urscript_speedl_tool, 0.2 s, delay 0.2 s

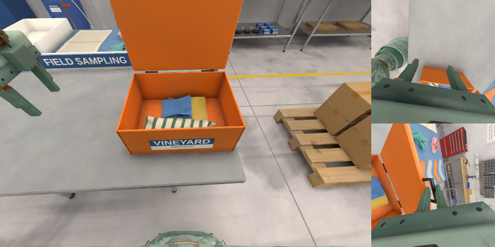R -23 11 495, -21 56 80, -2 -82 57, 14. L -328 227 255, 1 100 1, -3 -1 100, 70. Base. Head 0 52. Camera 468, 0 78 62, 100 0 0

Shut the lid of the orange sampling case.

speedl(in_tool([0.013, -0.080, -0.070, 0.13, 0.00, 0.04]), a=5) # right
rq_move(226) # right
speedl(in_tool([0.000, 0.000, 0.000, 0.00, 0.00, 0.00]), a=5) # left
rq_move(92) # left
set_base([0.000, 0.000, 0.00])
set_head([0.00, 0.00])
